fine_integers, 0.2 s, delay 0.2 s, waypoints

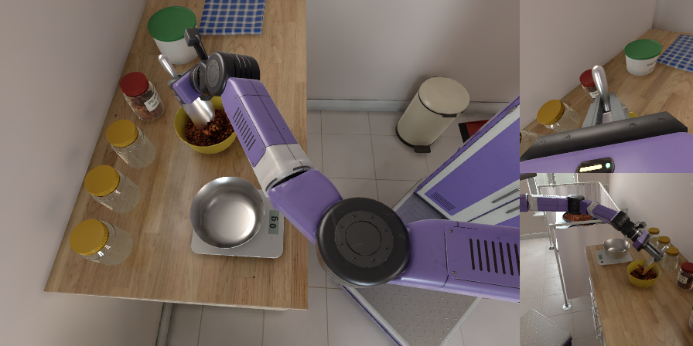R 528 -832 178, 12 -80 -59, -99 -14 -1, 17. Camera 691 -299 710, -25 -35 -90, -75 66 -5
52773,-83160,17775,17821,-15622,9237,1675

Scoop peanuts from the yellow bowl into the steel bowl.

50313,-83682,17775,17009,-18643,6899,38
